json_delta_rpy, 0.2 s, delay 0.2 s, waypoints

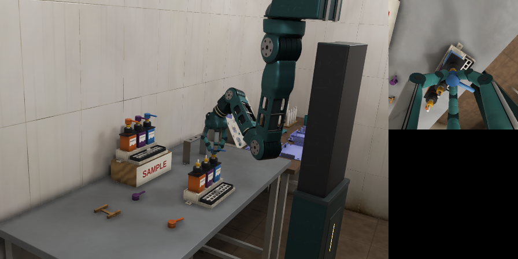R 371 -110 176, 0 0 -100, -99 -14 0, 20, tips 0 -19 151, 15 8 152, -16 9 152. Base. Camera -455 1214 702, 55 -79 -28, -81 -59 6

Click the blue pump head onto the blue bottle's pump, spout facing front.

{"arm": {"position": {"x": -0.9, "y": -0.7, "z": -15.0}, "rotation": {"roll": 0.0, "pitch": 0.1, "yaw": 0.0}, "grip": 0.12, "thumb": {"thumb_x": 0.0, "thumb_y": 28.5, "thumb_z": -17.2}, "index": {"index_x": -33.0, "index_y": -20.0, "index_z": -26.0}, "middle": {"middle_x": 34.2, "middle_y": -21.6, "middle_z": -27.6}}, "base": {"forward": -0.6, "left": 0.0, "turn_left": 0.0}}
